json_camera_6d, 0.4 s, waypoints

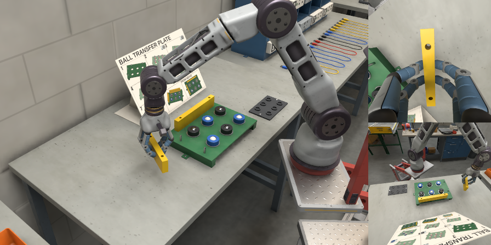R -92 87 1210, -1 82 58, -92 22 -33, 13, tips 19 -15 146, 18 14 146, -18 15 146, -18 -14 146. Base. Camera 892, 1 -81 -58
{"arm": {"position": [-0.092, 0.087, 1.210], "rotation": [0.393, 0.534, -0.749, -0.920, 0.220, -0.326], "gripper": 0.013, "thumb": [0.019, -0.015, 0.146], "index": [0.018, 0.014, 0.146], "middle": [-0.018, 0.015, 0.146], "ring": [-0.018, -0.014, 0.146]}, "base": [0.000, 0.000, 0.000]}

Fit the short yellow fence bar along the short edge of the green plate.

{"arm": {"position": [0.000, 0.040, 1.280], "rotation": [0.615, 0.460, -0.640, -0.789, 0.355, -0.502], "gripper": 0.000, "thumb": [0.019, 0.011, 0.132], "index": [0.018, -0.024, 0.123], "middle": [-0.018, -0.021, 0.123], "ring": [-0.018, 0.023, 0.122]}, "base": [0.000, 0.000, 0.000]}
